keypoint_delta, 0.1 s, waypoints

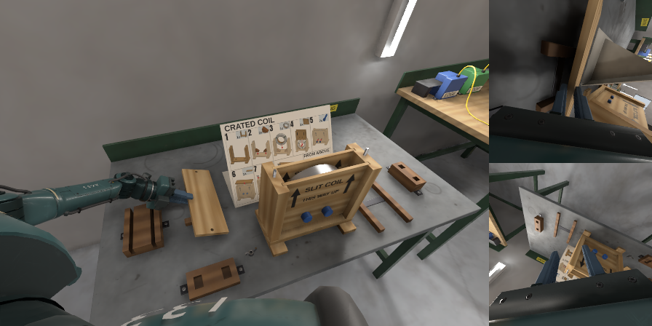R 448 298 206, 6 87 49, -60 42 -68, 44. L -196 622 480, 74 62 25, 59 -79 20, 15. Base. Head 19 43. Camera 681, 0 69 73, 100 0 0

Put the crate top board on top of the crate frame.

R500499500500501500500501500 L488479495507480504529461511 B500500501 E497500
